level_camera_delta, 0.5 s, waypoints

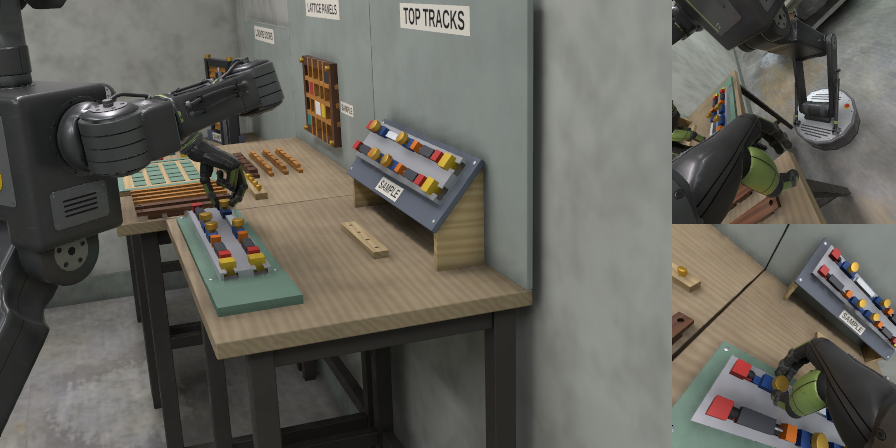R -264 452 1782, 0 100 0, 98 0 19, 17, tips 15 30 124, 24 62 125, 6 62 125, -10 43 56, -22 42 51. L -556 451 1909, 0 100 0, -20 0 98, 30, tips 15 -24 124, 24 -69 125, 6 -70 125, -10 -40 66, -21 -39 60. Base. Camera 516, -2 28 96, 100 6 0

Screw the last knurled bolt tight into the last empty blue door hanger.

R499500500500437501510t500494500i500505500m500506500r500500500l501500500 L500500500t500500500i500500500m500500500r500500500l500500500 B500500500
